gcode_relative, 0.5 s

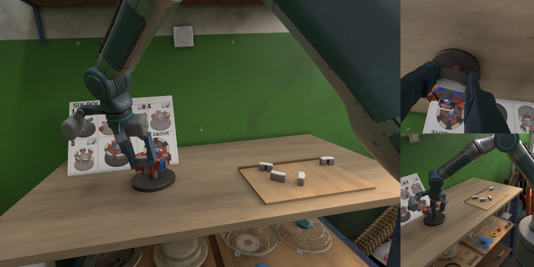R 564 368 113, 35 -5 -93, 19 98 2, 43. Base. Camera -37 245 344, 96 -12 -27, -14 -99 -5

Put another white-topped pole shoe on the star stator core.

G91 G1 X6.5 Y-3.3 Z-3.5 A-0.3 B0.5 C0.0 S33.7
